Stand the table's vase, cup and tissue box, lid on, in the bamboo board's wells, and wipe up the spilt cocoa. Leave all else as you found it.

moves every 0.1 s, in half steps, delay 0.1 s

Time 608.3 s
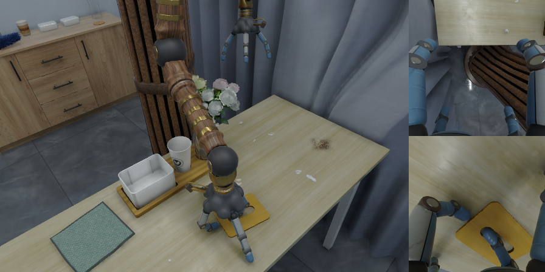C539 R504700385500600500589500546036t500473663i646500657m500528663r354500658e465589473 L540644580500596471490471405195t500610679i610500679m500390679r390500679e458559661

Rt500503498i498500502m500495497r502500502
Rt500504495i494500505m500492493r508500506
R498500500t500507493i492500506m500488490
R500498500t500506495i492500506m500489492r508500506
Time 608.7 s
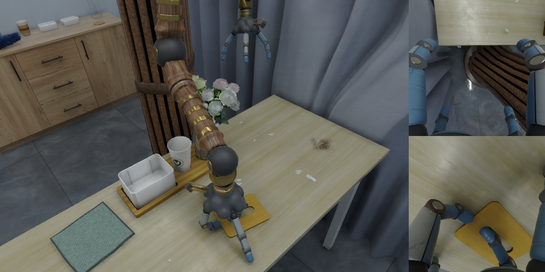C539 R504700385500600500589500546026t500478661i642500661m500523662r359500662e465589473 L540644580500596471490471405195t500610679i610500679m500390679r390500679e458559661

Rt500507496i492500506m500488492r508500506
R500500502i492500506r508500505
Ri492500505r508500505
Ri492500505m500487492r508500505
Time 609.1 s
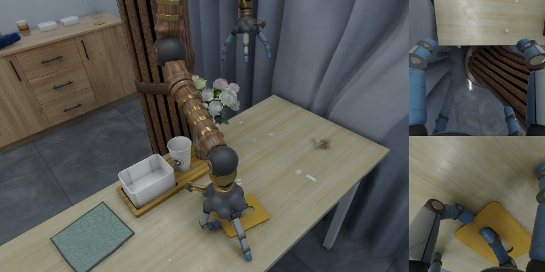C539 R504700385500600500589500546025t500478661i636500665m500523662r365500666e465589473 L540644580500596471490471405195t500610679i610500679m500390679r390500679e458559661

Ri492500505r508500505
R500500500
R500494500i492500505r508500505
R498488500t500507496i492500505r508500505
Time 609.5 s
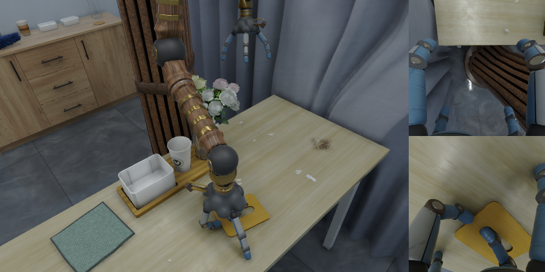C539 R504699385500600500589500546025t500478661i631500668m500523663r370500669e464589473 L540644580500596471490471405195t500610679i610500679m500390679r390500679e458559661

R500482500t500508496i492500505m500486491r508500505
R500476500i492500504r507500504
R500460500t500507496i492500504m500486490r507500504
R498442500i493500504r507500504
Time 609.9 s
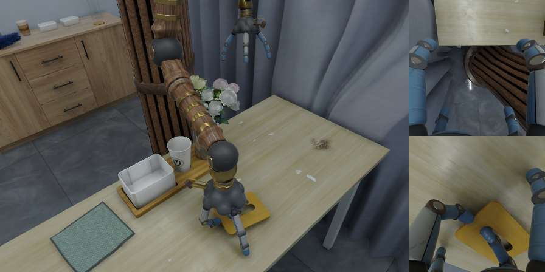C539 R504693385500600500589501546025t500479662i621500674m500524663r379500674e461588473 L541644580500596471490471405195t500610679i610500679m500390679r390500679e458559661

R480428508
R455420521502498498500i496500502m499485489r504500502
R427430528502496498500
R403452527502496498500
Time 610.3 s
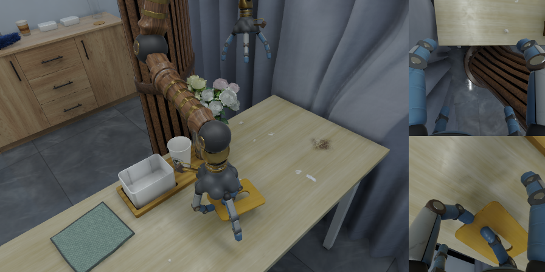C539 R495677388500600499588501547025t500479662i616500677m500524663r384500677e445584477 L541644580500596471490471405195t500610679i610500679m500390679r390500679e458559661

R389472524502496498500
R386482518
R385486513502498500500
R385486513502496500500
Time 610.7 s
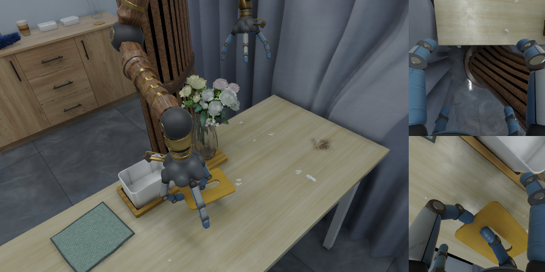C539 R469672393500600500587500549025t500479662i615500677m500524663r385500677e427576484 L540644580500596471490471405195t500610679i610500679m500390679r390500679e458559661

R385486513e445464532
R385486513500498500500e450466533
R388486518500496500500e450464533
R389486524502494500500e450460533
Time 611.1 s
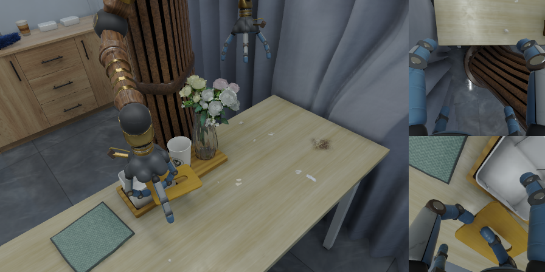C539 R444669396500600500585500552025t500479662i615500677m500524663r385500677e415568491 L540644580500596471490471405195t500610679i610500679m500390679r390500679e458559661

R402490541500492500500
R422494564500488500500
R447498569500488500500
R472500556500490500500
